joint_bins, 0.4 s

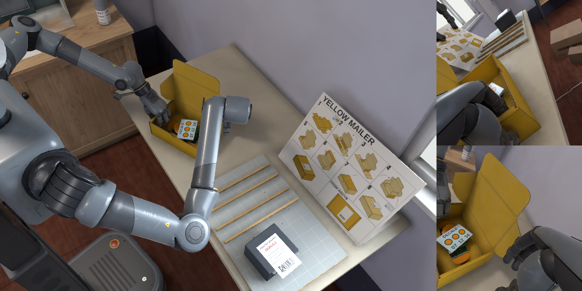R joints 30 47 -21 107 65 -75 -1, 593 -188 1052, -7 5 -100, 75 66 -2, 36, tips 17 20 124, 26 74 125, 6 73 125, -15 73 121. L joints 59 61 -84 106 91 -31 -31, 508 99 890, 2 -1 -100, -20 98 -1, 3, tips 17 -34 123, 24 -54 124, 6 -55 123, -13 -55 121. Torso joints 757. Base. Camera 21 -731 2019, 41 42 -81, 71 -70 0

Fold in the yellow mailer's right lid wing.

128 122 132 131 103 129 188 97 128 128 128 128 128 128 128 128 128 128 128 128 128 128 128 128 128 128 128 0 128 128 128 128 128 128 128 128 128 128 128 128 128 128 128 128
